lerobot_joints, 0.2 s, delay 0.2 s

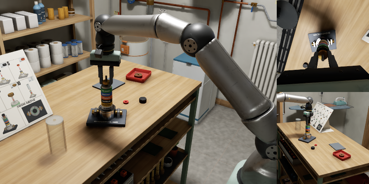R joints -7 41 -11 58 7 82 58, 675 23 181, 0 0 -100, 86 51 0, 28. Torso joints 464. Camera 14 778 651, 49 -74 -46, -82 -57 3
{"j1.pos": -7.5, "j2.pos": 40.6, "j3.pos": -10.8, "j4.pos": 58.2, "j5.pos": 7.2, "j6.pos": 81.8, "j7.pos": 57.8, "grip.pos": 26, "t1.pos": 463.6}

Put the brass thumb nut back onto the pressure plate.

{"j1.pos": -12.3, "j2.pos": 41.8, "j3.pos": -20.8, "j4.pos": 58.0, "j5.pos": 14.0, "j6.pos": 82.3, "j7.pos": 105.7, "grip.pos": 17, "t1.pos": 463.5}
